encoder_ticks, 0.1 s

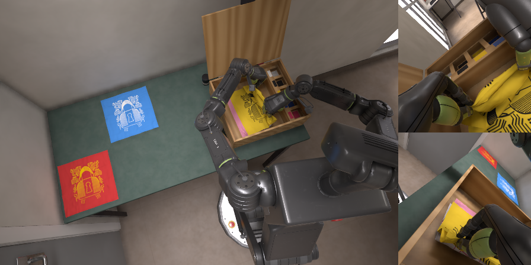R joints 55 30 -70 96 87 -67 -49, 407 -21 83, 2 0 -100, -24 97 0, 0, tips 15 40 124, 21 50 126, 2 48 126, -12 47 122, -27 49 109. L joints 62 15 -63 60 83 -64 -47, 570 16 84, 0 1 -100, -20 98 1, 0, tips 16 -39 125, 22 -50 126, 6 -48 126, -12 -47 122, -28 -49 110. Torso joints 469. Base. Camera -19 338 1194, 32 -1 -95, -12 -99 -3
2676,2395,1252,3145,3035,1286,1489,0,15,40,124,21,50,126,2,48,126,-12,47,122,-27,49,109,2749,2222,1332,2727,2990,1321,1518,0,16,-39,125,22,-50,126,6,-48,126,-12,-47,122,-28,-49,110,469,0,0,2048

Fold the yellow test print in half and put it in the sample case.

2676,2392,1252,3145,3034,1287,1492,0,20,75,105,19,28,115,5,37,120,-12,47,122,-28,49,109,2748,2224,1332,2730,2990,1321,1520,0,20,-76,105,18,-30,116,5,-37,120,-12,-48,122,-28,-49,110,469,0,0,2048
